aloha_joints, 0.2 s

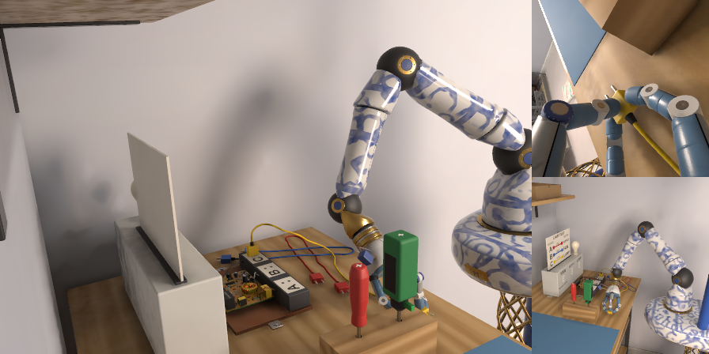R joints 33 47 17 114 41 54 29, 425 66 26, -11 77 -63, 10 -62 -78, 15, tips 0 -8 140, 19 3 145, -19 2 144. Torso joints 526. Base. Camera 1015 659 520, -42 -87 -26, -89 45 -6
[0.570, 0.829, 0.305, 1.992, 0.717, 0.936, 0.502, 0.11, 0.000, -0.008, 0.140, 0.019, 0.003, 0.145, -0.019, 0.002, 0.144, 0.526, 0.000, 0.000, 0.000]

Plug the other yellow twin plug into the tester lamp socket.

[0.571, 0.790, 0.307, 2.001, 0.716, 0.961, 0.521, 0.00, 0.000, -0.002, 0.137, -0.010, -0.006, 0.127, 0.010, -0.006, 0.127, 0.526, 0.000, 0.000, 0.000]
